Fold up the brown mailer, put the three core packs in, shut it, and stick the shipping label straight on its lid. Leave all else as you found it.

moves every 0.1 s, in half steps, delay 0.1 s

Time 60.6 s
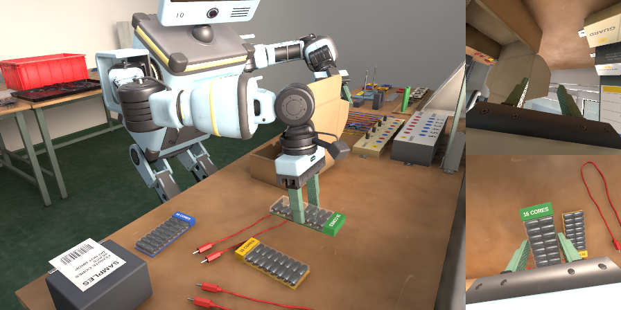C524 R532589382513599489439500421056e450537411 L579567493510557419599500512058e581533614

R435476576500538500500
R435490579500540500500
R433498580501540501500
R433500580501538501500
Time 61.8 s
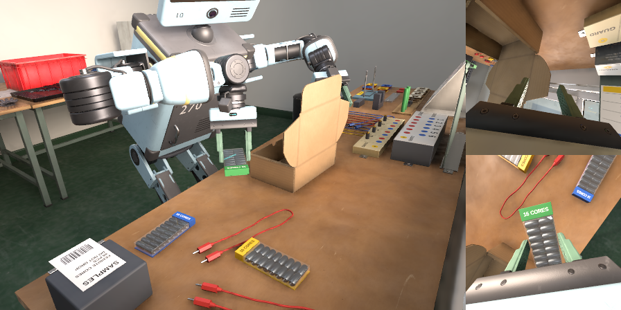C524 R496580430501598482400500493056e429531406 L579567493510558419599500512058e581533614

R570500566500538500500
R579500565500538500500e604478540 Le499500499
R580500564501538499500e596464546 L500500500
R578498562500538497500e592474550
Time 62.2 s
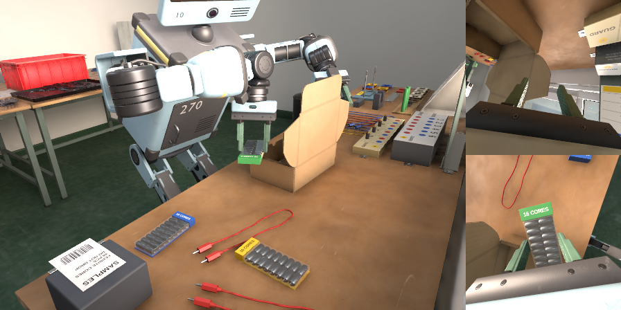C524 R511580446494598483403499525056e451529412 L579567493510558419599500512058e581533614

R578500562500538497500e589492556 Le499498499
R580498564499538499500
R578502562499538499500
R571520559500534497500
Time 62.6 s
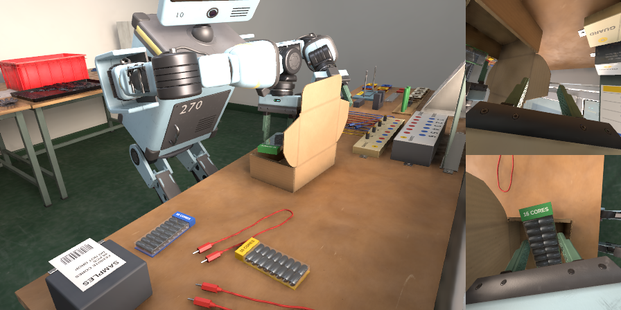C524 R528580460490598485415499552056e470526425 L579567493510557419599500512058e581532614

R561540546500528497500
R535568526500516497500
R513588509
R500592500
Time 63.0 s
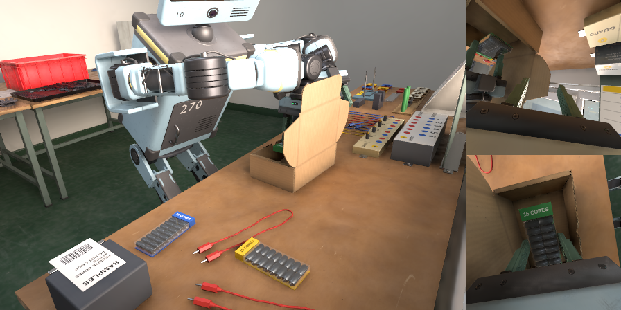C524 R541589470487598488427499568056e482531436 L579567493510557419599500512058e581533614

R499580499500500500500
R499550499
R500522500500500500512
hold
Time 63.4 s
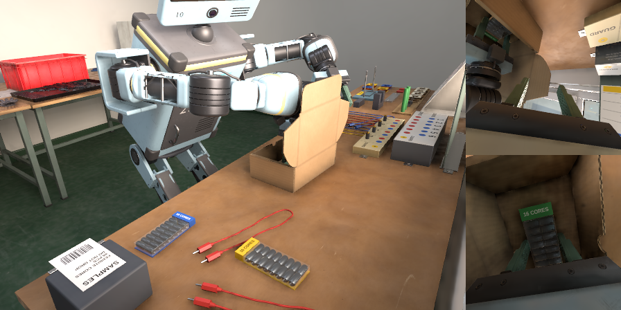C524 R541604470487598488427499569056e483540436 L579567493510557419599500512058e581533614

hold
hold
R500494500
R500460500
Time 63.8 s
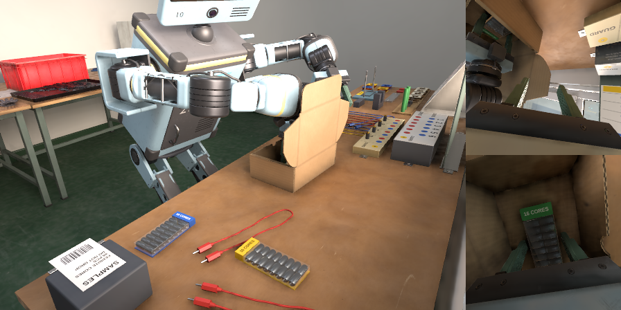C524 R541606470488598488427500569068e483540436 L579567493510557419599500512058e581533614

R499422499
R497400497
R491402495500496500503
R468428476501484501500
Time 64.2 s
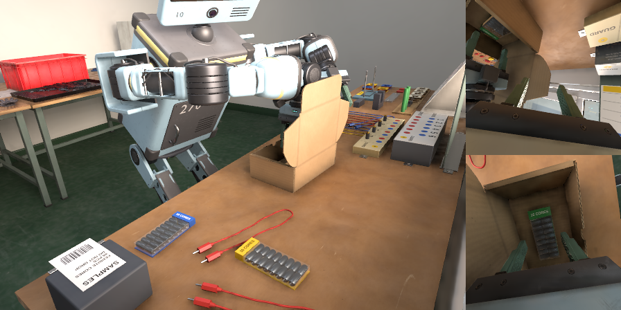C524 R540589470488599488427500568069e482533435 L579567493510557419599500512058e581533614

R441460455503472503500
R425484443506466503500e428486433
R422494443506464503503 Le500498500
R422498443506462503500
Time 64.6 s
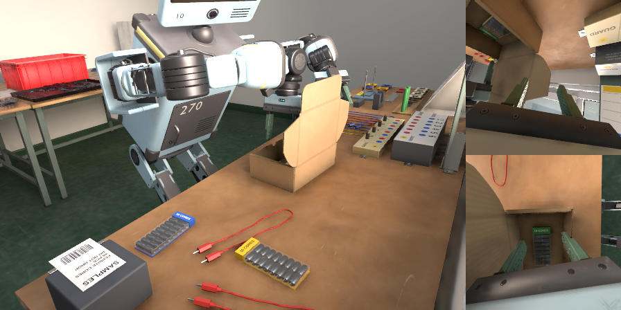C524 R527581460490599488414498552074e472527426 L579568493509558419599500512058e581533614

R425498443504462501500
R423502442506464503500
R427498440506464503504
R439498437506464503500
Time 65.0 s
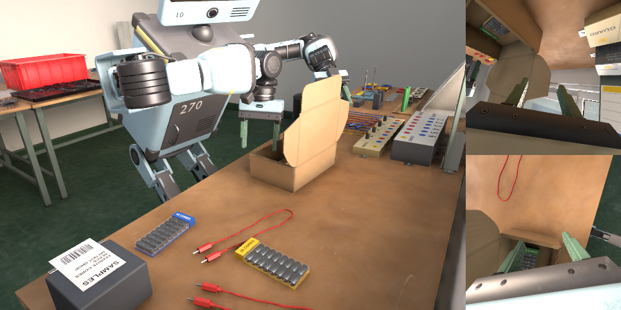C524 R511581448494599489403497526078e453527413 L579567493509557419599500511058e581532614

R453498433504462501500
R471500425504462501500
R487500419506464503503
R504500412506464503500
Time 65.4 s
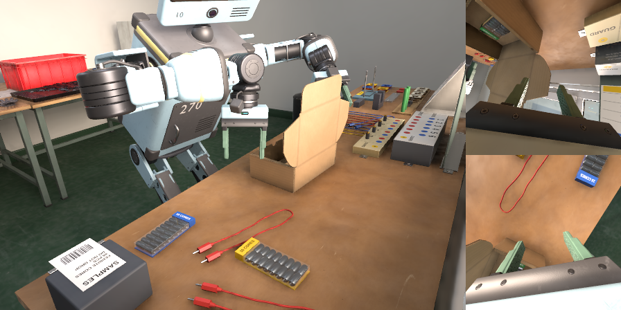C524 R502580432497600491400496498081e435530407 L579567493509557419599500512058e581532614

R515500409504462501500
R519500407504462501500
R518500406504462501504
R516500407504462501500
